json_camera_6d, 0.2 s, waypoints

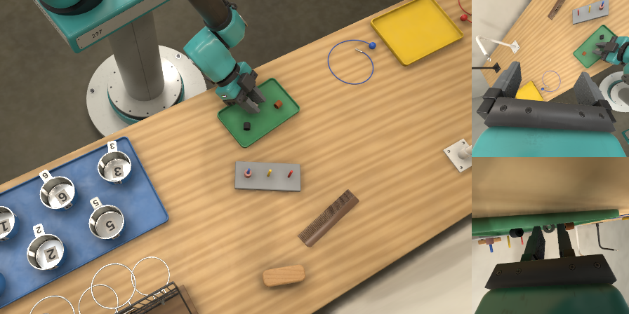R 49 -135 1094, 63 58 52, 46 -82 34, 25. L 196 -342 819, 18 84 50, -89 -8 46, 94. Camera 998, 7 -35 -93
{"right": {"position": [0.049, -0.135, 1.094], "rotation": [-0.626, -0.025, 0.780, 0.462, -0.817, 0.345], "gripper": 0.025}, "left": {"position": [0.196, -0.342, 0.819], "rotation": [-0.426, 0.531, -0.733, -0.886, -0.080, 0.457], "gripper": 0.094}}

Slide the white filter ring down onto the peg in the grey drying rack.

{"right": {"position": [0.049, -0.135, 1.095], "rotation": [-0.626, -0.023, 0.779, 0.462, -0.816, 0.347], "gripper": 0.020}, "left": {"position": [0.196, -0.342, 0.819], "rotation": [-0.426, 0.531, -0.733, -0.886, -0.080, 0.457], "gripper": 0.094}}
